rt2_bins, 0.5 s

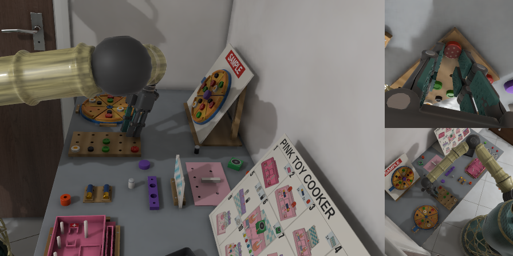R 676 -107 39, -30 -5 -95, 16 -99 0, 25. Camera 280 -1102 683, 47 73 -50, 87 -48 11

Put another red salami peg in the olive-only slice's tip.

0 134 174 154 128 128 128 212
